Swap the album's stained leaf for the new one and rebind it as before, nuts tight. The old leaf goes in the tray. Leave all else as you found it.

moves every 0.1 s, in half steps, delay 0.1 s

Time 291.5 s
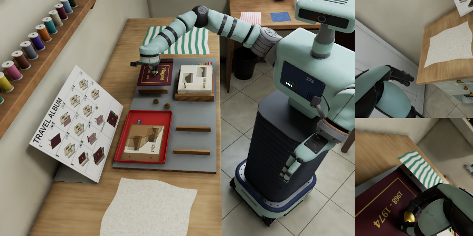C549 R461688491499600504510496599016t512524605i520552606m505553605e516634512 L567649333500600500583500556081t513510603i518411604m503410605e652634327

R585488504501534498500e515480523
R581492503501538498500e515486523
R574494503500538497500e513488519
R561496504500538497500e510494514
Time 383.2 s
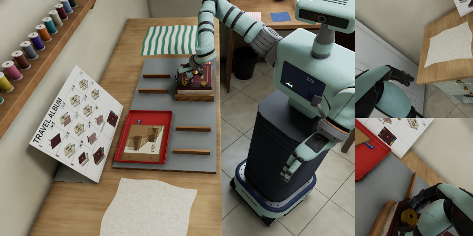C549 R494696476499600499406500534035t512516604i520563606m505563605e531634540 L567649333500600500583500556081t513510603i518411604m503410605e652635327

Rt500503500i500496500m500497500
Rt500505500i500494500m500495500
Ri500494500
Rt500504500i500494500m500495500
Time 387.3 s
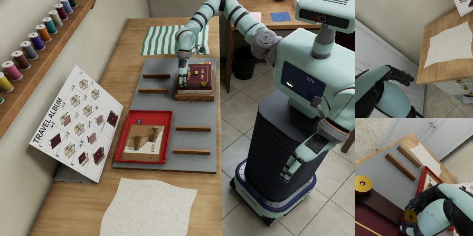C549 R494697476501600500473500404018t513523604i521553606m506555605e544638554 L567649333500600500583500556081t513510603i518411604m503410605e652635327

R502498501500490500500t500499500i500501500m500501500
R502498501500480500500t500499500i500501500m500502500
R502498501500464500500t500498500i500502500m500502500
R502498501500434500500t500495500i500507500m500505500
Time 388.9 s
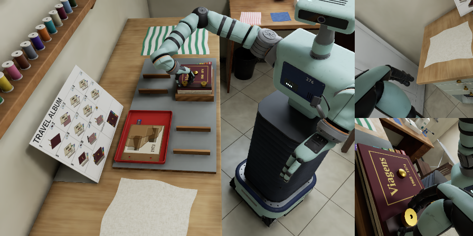C549 R494696476501600499583500556035t512515604i520563605m505563605e517637518 L567649333500600500583500556081t513510603i518411604m503410605e652635327

R502496501502394501500
R500496503502394501500
R502496501499394502500
R502496501500396500500
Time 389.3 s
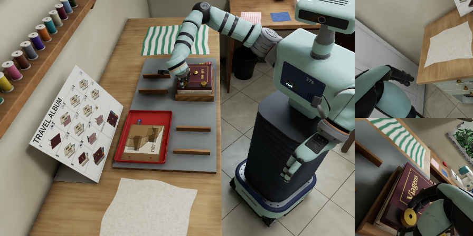C549 R494696476501600500515500599035t512515604i520563605m505563605e519630517 L567649333500600500583500556081t513510603i518411604m503410605e652635327

R502496501500396500500
R502498501499396502500
R503498502499398502500
R503496502498398499500
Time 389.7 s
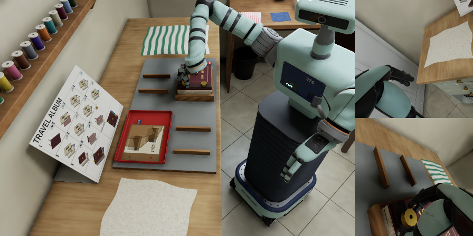C549 R494696476501600500447500585035t512515604i520563605m505563605e523629524 L567649333500600500583500556081t513510603i518411604m503410605e652635327

R503496502498404499500
R502496501499442502500
R500498503499482502500
hold
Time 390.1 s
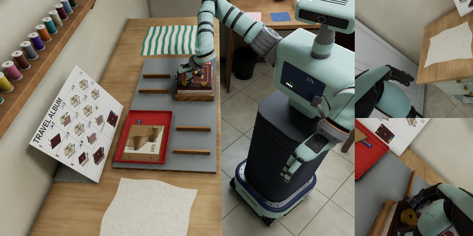C549 R494696476500600500406500534035t512515604i520563605m505563605e531634539 L567649333500600500583500556081t513510603i518411604m503410605e652635327

hold
Rt500503500i500498500m500497500
Rt500505500i500496500m500495500
R503496502500500500500t500505500m500495500
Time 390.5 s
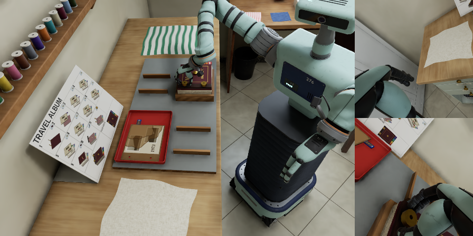C549 R494696476500600500406500534034t512515604i520563605m505563605e531634540 L567649333500600500583500556081t513510603i518411604m503410605e652635327

Rt500505500i500496500m500495500
Rt500504500i500496500m500495500
Rt500504500i500496500m500494500
Rt500504500i500496500m500500499
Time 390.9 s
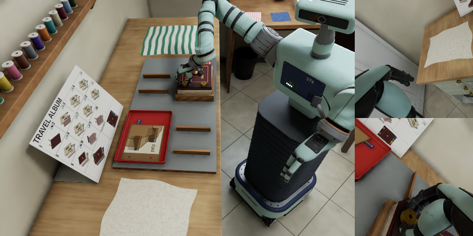C549 R494696476500600500406500534023t513521605i520558605m505557606e531634540 L567649333500600500583500556081t513510603i518411604m503410605e652635327

Rt500504499i500499500m500497499
Rt501513496i499495499m500493497
Rt502517495i499493498m499490497
R502498501500504500500m499490496
R502496501500522500500i499492497m500489496
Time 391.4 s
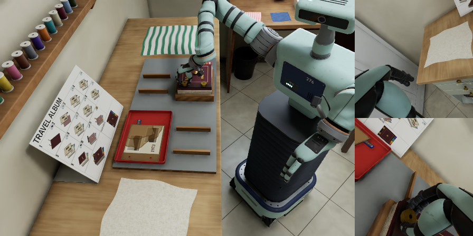C549 R494696476500600500406500534019t513524604i520556605m505556605e531634540 L567649333500600500583500556081t513510603i518411604m503410605e652635327

R502496501498548499500t501516495i498492498m500491497
R500498500500578500500
R501498498500602500500t502519494i498491498m500491497
R501498498500614500500t503522492i499490497m500490496
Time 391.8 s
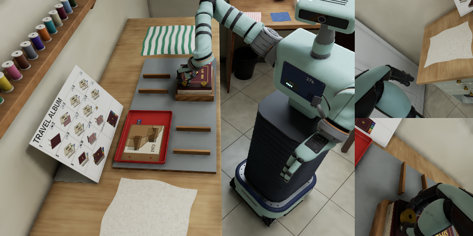C549 R494696476501600499431501573018t512524604i520555605m505554605e524630527 L567649333500600500583500556081t513510603i518411604m503410605e652635327

R502498501503616500500t504523491i498489496m500488495
R502498501503614500500
R502498501500614500500
R502496501500616500500
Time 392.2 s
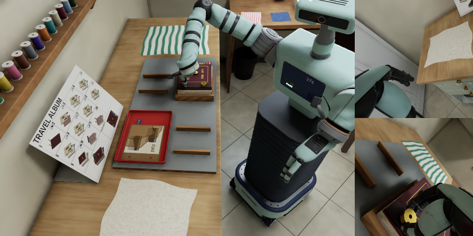C549 R494696476500600500513500599018t511524604i520555605m506554605e518632516 L567649333500600500583500556081t513510603i518411604m503410605e652635327

R500498503500616500500
R500498503500614500500
R503498502500614500500
R503498502500614500500e506536543
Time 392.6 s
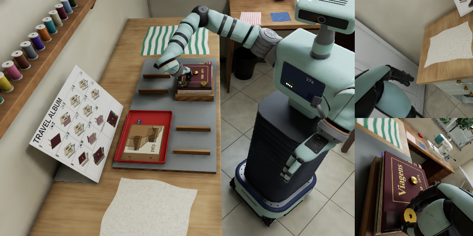C549 R494696476500600500579500561018t512524604i520556605m506554605e517638518 L567649333500600500583500556081t513510603i518411604m503410605e652635327

R502498504500614500500
R502498504500614500500
R503498502499616502500
R503498502499616502500
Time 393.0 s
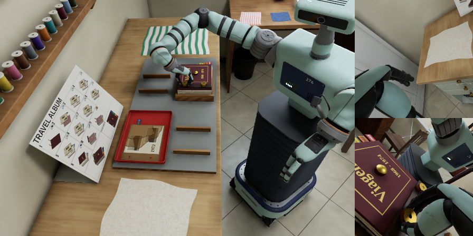C549 R494697476501600501598500479018t512524604i519555605m506554605e520645530 L567649333500600500583500556081t513510603i518411604m503410605e652635327

R505496503497616500500
R503496502497616500500
R503498502499616502500
R503498502499616502500
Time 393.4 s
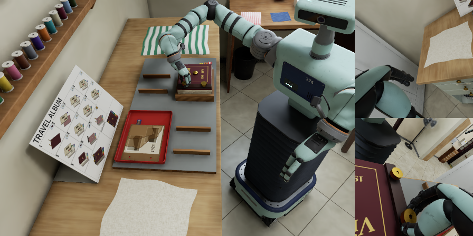C549 R494697476501600501535501406018t511524604i519555605m506554605e536642549 L567649333500600500583500556081t513510603i518411604m503410605e652635327

R504496501497608500500
R504496501497566500500t506523491
hold
R503496500499502502500
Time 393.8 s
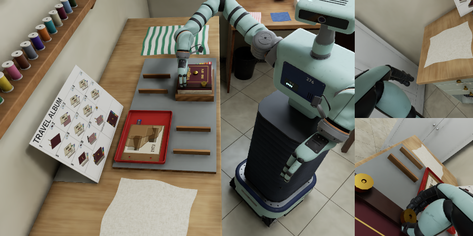C549 R494697476501600500473500404018t511524604i519555605m506554605e544639554 L567649333500600500583500556081t513510603i518411604m503410605e652635327

hold
Rt503518495i499492498m499492497
Rt501506498i500497499m500497499
R504496501500498500500t500499500i500501500m500501500
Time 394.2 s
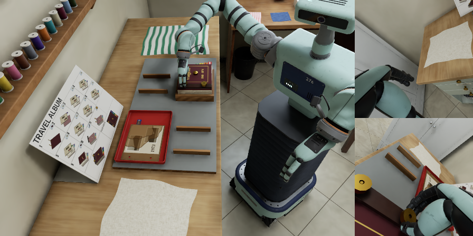C549 R494697476501600500473500404018t513524604i520555605m505554605e545638554 L567649333500600500583500556081t513510603i518411604m503410605e652635327

R504498501500494500500t500499500i500501500
R503498500500490500500t500498500i500502500m500502500
R503496500500480500500t500498500i500502500m500502500
R504496501499464502500t500494500i500506500m500507500
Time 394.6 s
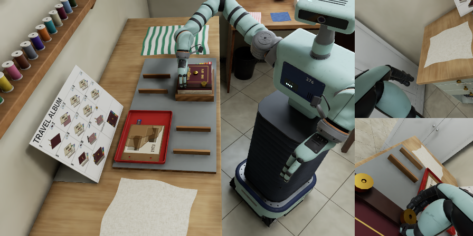C549 R494697476501600500479500402023t512521604i520558605m505556606e544639554 L567649333500600500583500556081t513510603i518411604m503410605e652635327

R503498500500436500500i500506500m500508499
R502498501502408501500i500504500
R500498500500396500500i500501500m500502500e435518449
R500498500500394500500
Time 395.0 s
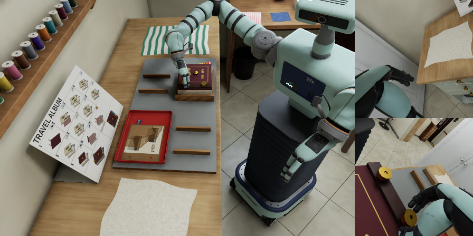C549 R494697477501600500543499410035t512516604i520563605m505564605e533642546 L567649333500600500583500556081t513510603i518411604m503410605e652635327

R501496498500394500500t501500500
R503498500500396500500
R503496500502396501500
R503496500502394501500
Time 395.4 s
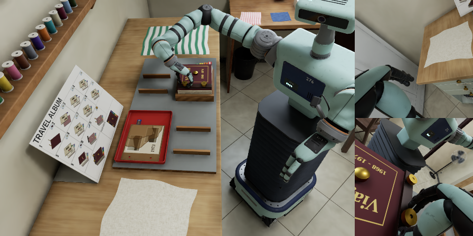C549 R494697476501600499595499469035t513516604i520563605m505564605e521645532 L567649333500600500583500556081t513510603i518411604m503410605e652635327

R504496498502394501500e468482428
R504496498502396501500
R503496500503396502500
R502496501502394504500
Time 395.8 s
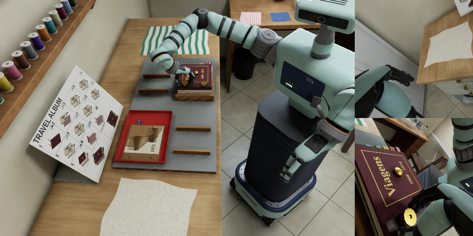C549 R494697476501600499588499548035t513516604i520563605m505564605e517640520 L567649333500600500583500556081t513510603i518411604m503410605e652635327

R502496501500394503500
R502496501502394501500
R502496501502394501500
R502498501499396502500
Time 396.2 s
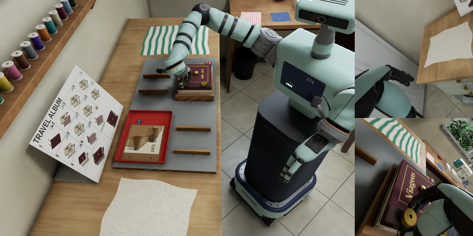C549 R494697476501600500525500597035t513516604i520563605m505564605e518632516 L567649333500600500583500556081t513510603i518411604m503410605e652635327

R502498501499396502500
R502496501499396502500
R502496501500396500500
R502496501500396500500
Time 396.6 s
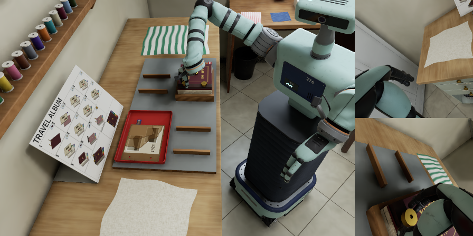C549 R494697476501600500447501585035t513516604i520563605m505564605e523629525 L567649333500600500583500556081t513510603i518411604m503410605e652635327

R502496501499396502500
R503498502499406502500
R503498502497442500500
hold
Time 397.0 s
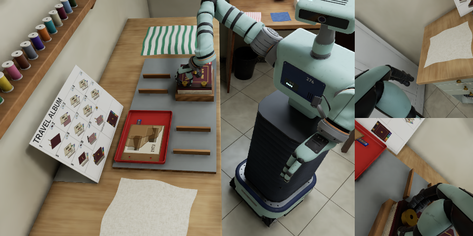C549 R494697476500600500406500534035t513516604i520563605m505564605e530634539 L567649333500600500583500556081t513510603i518411604m503410605e652635327

hold
R500496500500502500500
hold
Rt500502500i500498500m500497500
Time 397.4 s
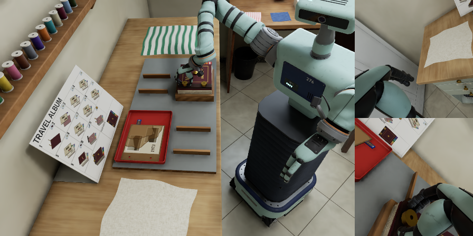C549 R494696476501600500406501534035t513516604i520563605m505564605e531634540 L567649333500600500583500556081t513510603i518411604m503410605e652635327

Rt500504500i500496500m500495500
Rt500504500m500495500
Rt500504500i500496500m500495500
Rt500503500i500496500m500495500
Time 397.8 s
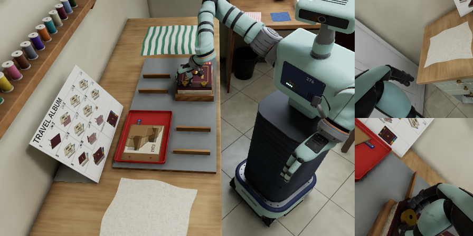C549 R494696476500600500406501534027t513519604i520560605m505559605e531634540 L567649333500600500583500556081t513510603i518411604m503410605e652635327

Rt500503500m500495500
Rt500503500i500496500m500500499
Rt500499500i500496500m500501499
Rt499500500i500501500m500498499
Rt500509498i500497499m500493499
Rt501517495i499493498m500490497
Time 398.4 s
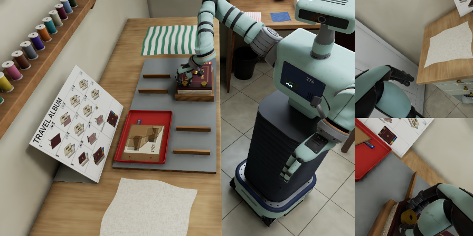C549 R494696476501600500406501534023t513521604i520556605m505557605e531634540 L567649333500600500583500556081t513510603i518411604m503410605e652635327

Rt501510498i499496499m500494498
R503498500500504500500t501512497i499495499m500493498
R503498500500522500500t501514496i499494498m499492497
R503496500502548501500t502516495i499493498m499490496
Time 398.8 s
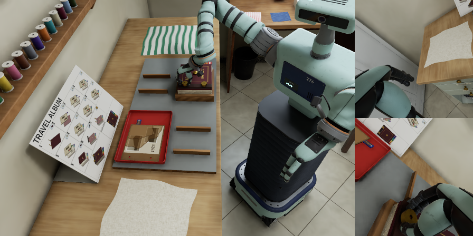C549 R494697476501600499409501541019t512523604i520555605m506555605e529633538 L567649333500600500583500556081t513510603i518411604m503410605e652635327

R502498501502578501500t502518494i499491498m499489496
R502498501500602500500t503520493i499490497m500489495e461476416
R502496501500614500500t503522492m500489495
R502498501502616501500
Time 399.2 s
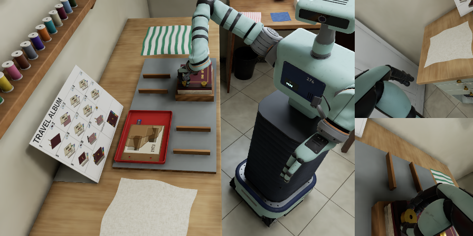C549 R494697476500600500449501586018t512524604i520555605m505554605e524630527 L567649333500600500583500556081t513510603i518411604m503410605e652635327

R502498501500616500500
R502498501500614500500
R502498501500614500500
R502498501500614500500
